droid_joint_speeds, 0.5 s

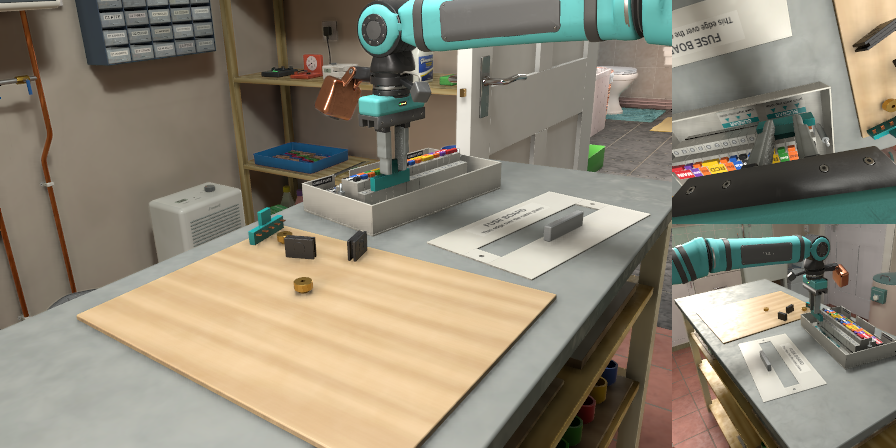R joints -3 20 75 0 85 10, 857 41 102, 0 0 -100, 12 99 0, 26. Base. Camera 235 829 377, 65 -67 -35, -73 -68 -6

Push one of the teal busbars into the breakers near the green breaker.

[-0.01, 0.01, 0.15, -0.02, -0.15, 0.01, 1.00, 0.000, 0.000, 0.000]
